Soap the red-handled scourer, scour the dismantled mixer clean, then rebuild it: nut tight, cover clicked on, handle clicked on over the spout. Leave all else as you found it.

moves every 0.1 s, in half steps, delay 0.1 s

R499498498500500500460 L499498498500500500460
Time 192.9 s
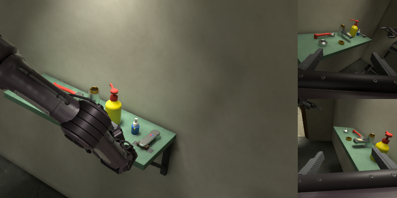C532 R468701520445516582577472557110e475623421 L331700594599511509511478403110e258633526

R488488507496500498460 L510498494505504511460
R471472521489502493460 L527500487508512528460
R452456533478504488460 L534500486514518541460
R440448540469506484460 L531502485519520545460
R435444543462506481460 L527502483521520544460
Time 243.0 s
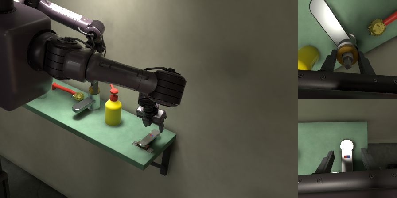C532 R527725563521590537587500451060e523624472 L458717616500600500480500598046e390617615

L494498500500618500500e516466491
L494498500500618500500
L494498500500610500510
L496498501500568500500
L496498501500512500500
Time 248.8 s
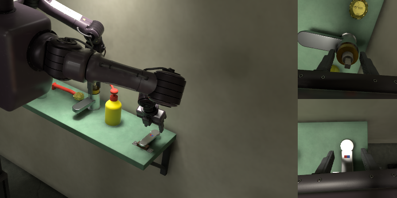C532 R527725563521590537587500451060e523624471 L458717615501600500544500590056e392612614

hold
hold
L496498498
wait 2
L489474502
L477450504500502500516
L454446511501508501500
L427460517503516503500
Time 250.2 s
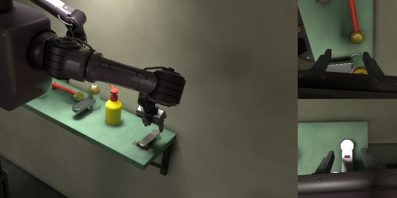C532 R527725563521590537587500451060e523624472 L433708622494600507576499566072e373600620

L412542509519578507500e424548519
L412544509520578504500e400564517
L412542509521578503500e376570505
L413534510518572500500e356558488
L413528513517564498500e352532465
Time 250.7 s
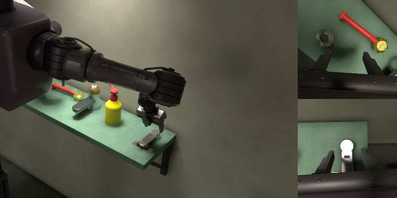C532 R527725563521590537587500451060e523624472 L409720624501596528600499498072e349611623

L424518511516550497500e361522455
L442510506510534496500e386524446
L466504504504518499500e436516463
L489500502
hold
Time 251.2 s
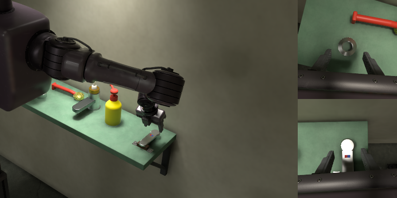C532 R527725563521590537587500451060e523624472 L391724627516592535591500459072e316618612

hold
hold
hold
hold
L499500496
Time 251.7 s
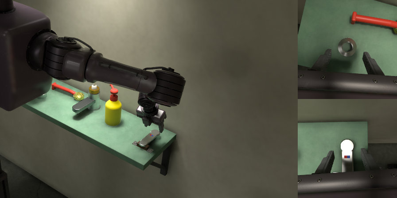C532 R527725563521590537587500451060e523624472 L391724627516592535591500459072e316618612

hold
L500500497500502500500
hold
hold
L501516507501500499500e505512503
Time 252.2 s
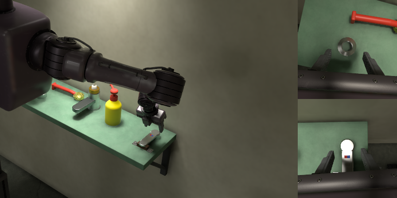C532 R527725563521590537587500451060e523624472 L391725627516592535591500458072e316618612

L503532516e511524504
L505538517
L505538514
L505534512
L505528509500498500470
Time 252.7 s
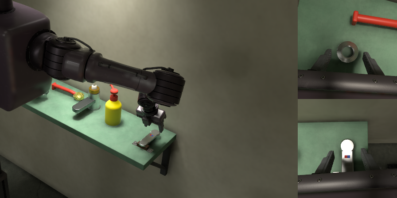C532 R527725563521590537587500451060e523624472 L393733630516592535591500458072e319623614

L502518506
L500508503
hold
hold
hold
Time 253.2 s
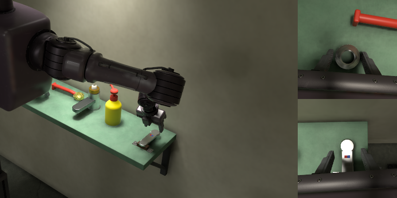C532 R527725563521590537587500451060e523624472 L393737632516592535591500459056e322624615

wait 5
L500498500
hold
hold
hold
L516476494
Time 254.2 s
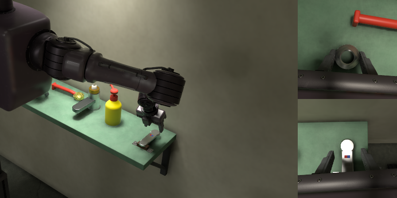C532 R527725563521590537587500451060e523624472 L394737632516592535591500459053e322624615

L535450488501502499500
L553434485500510500500
L566428481500520500500
L575426479500528500500
L576428478500534500500
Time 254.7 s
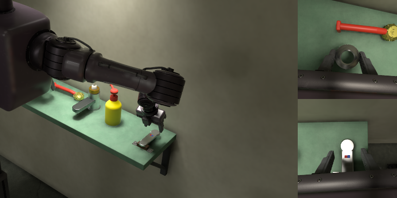C532 R527725563521590537587500451060e523624472 L405724630519592534588500452053e326621617

L575430479500536500500
L576430478500538500500
L579432478500536500500
L582436478500534500500
L585446478500528500500
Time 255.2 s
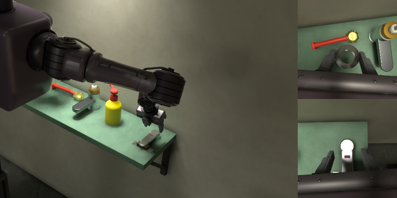C532 R527725563521590537587500451060e523624472 L426705624529592526567500426053e337615621

L589460477500520500500e580478509
L593486479e596492506
L592510480e598504499
L576520481
L556516485501502499500
